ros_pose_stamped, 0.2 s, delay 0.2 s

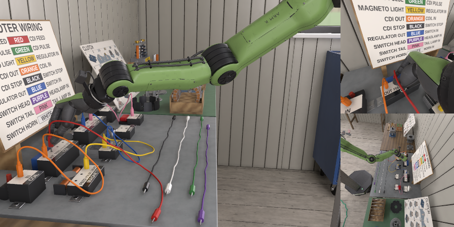R 556 -665 81, 54 -14 -83, -15 -99 7, 0, tips 14 36 124, 16 58 126, 7 45 64, -10 43 57. Base. Camera 942 34 358, -74 -61 -28, -64 77 0
pose: {position: {x: 0.5556, y: -0.6649, z: 0.0814}, orientation: {x: 0.954, y: -0.065, z: 0.288, w: 0.054}}
gripper: {position: 0.0002}
thumb: {thumb_x: 0.0137, thumb_y: 0.0361, thumb_z: 0.1240}
index: {index_x: 0.0157, index_y: 0.0577, index_z: 0.1261}
middle: {middle_x: 0.0068, middle_y: 0.0448, middle_z: 0.0638}
ring: {ring_x: -0.0101, ring_y: 0.0430, ring_z: 0.0567}
base: {forward: 0.0000, left: 0.0000, turn_left: 0.000}

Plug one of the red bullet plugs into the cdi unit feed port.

pose: {position: {x: 0.5556, y: -0.6645, z: 0.0836}, orientation: {x: 0.952, y: -0.092, z: 0.288, w: 0.047}}
gripper: {position: 0.0000}
thumb: {thumb_x: 0.0156, thumb_y: 0.0482, thumb_z: 0.1202}
index: {index_x: 0.0183, index_y: 0.0435, index_z: 0.1206}
middle: {middle_x: 0.0068, middle_y: 0.0449, middle_z: 0.0628}
ring: {ring_x: -0.0101, ring_y: 0.0430, ring_z: 0.0566}
